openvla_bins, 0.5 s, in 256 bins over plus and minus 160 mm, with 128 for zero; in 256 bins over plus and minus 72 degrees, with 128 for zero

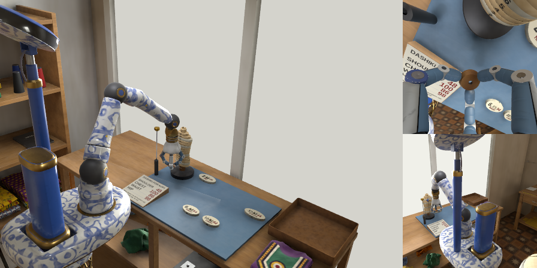R -150 165 1939, -4 90 44, 86 25 -44, 30, tips 0 -24 132, 19 11 132, -20 11 131. Base. Camera 1960, 4 -90 -43

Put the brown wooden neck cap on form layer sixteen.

134 35 84 128 127 128 27 128 128 128 128 128 127 129 127 127 128 128 128
